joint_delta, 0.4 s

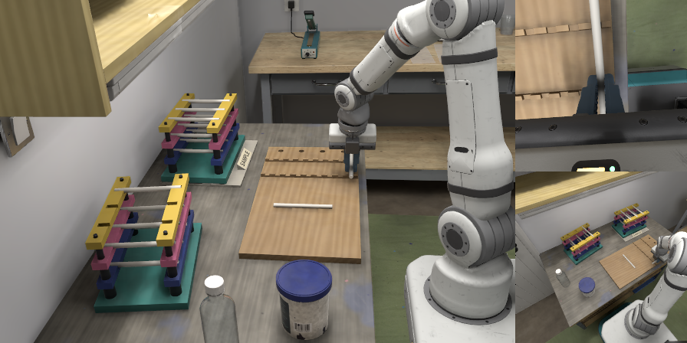R joints 53 9 127 -12 35 46, 290 -354 41, 0 -21 -98, -100 0 0, 8. Torso joints 276. Base. Camera 307 855 706, 16 -86 -49, -99 -15 -6

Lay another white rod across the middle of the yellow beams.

R450422463529609444492 B500500500
